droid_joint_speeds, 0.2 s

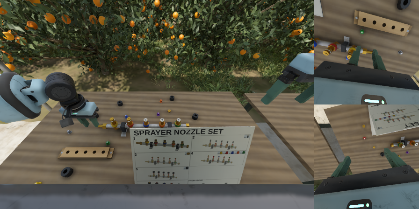R joints 151 71 -107 113 112 -106 41, 377 -374 360, -1 0 -100, -5 100 0, 98. L joints 111 63 -96 118 89 -86 55, 418 298 166, 1 0 -100, 1 100 0, 34. Torso joints 469. Base. Camera 153 0 570, 69 0 -72, 0 -100 0

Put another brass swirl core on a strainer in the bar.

[-0.13, 0.42, -0.03, 0.53, -0.28, 0.24, -0.51, 0.41, -0.01, -0.01, -0.01, -0.01, 0.00, 0.01, 0.00, 0.69, 0.002, 0.000, 0.000, 0.00]
